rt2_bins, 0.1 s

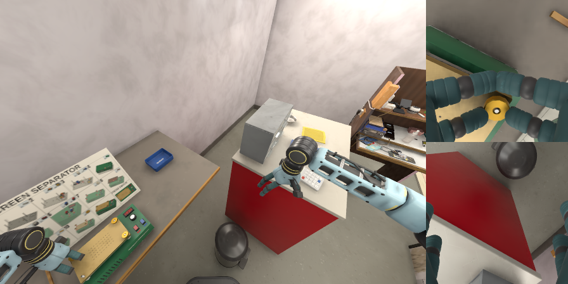R 418 -257 255, 0 0 -100, 0 100 0, 112, tips 19 -66 131, 19 66 131, -19 66 131, -19 -66 131. L 209 523 99, -9 2 -100, 16 99 0, 0, tips 19 4 107, 19 -5 108, -19 -15 108, -19 15 108. Base. Head 0 43. Camera 134 0 776, 73 0 -68, 0 -100 0

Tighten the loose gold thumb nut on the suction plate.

0 128 128 128 128 128 128 0 128 128 128 128 128 128 128 128 128 128 128 128 128 128 128 128 128 126 255 128 128 128 128 128 128 128 128 128 128 128 128 128 128 128 128 128
